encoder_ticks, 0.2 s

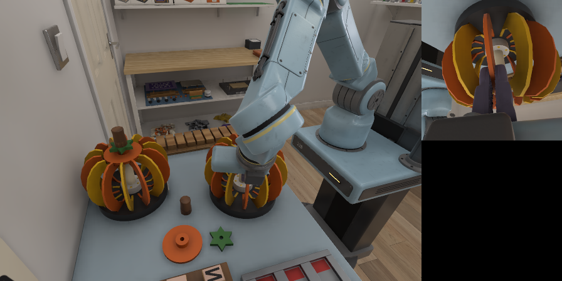R joints -9 43 32 89 -61 93 -43, 525 205 980, -14 -36 -92, 93 -38 0, 4. Torso joints 523. Camera 705 519 1311, -24 -79 -56, -96 28 1
1945,2535,2416,3062,1352,3103,1556,4,523

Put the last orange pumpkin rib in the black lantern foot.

1945,2536,2415,3062,1352,3102,1557,0,524
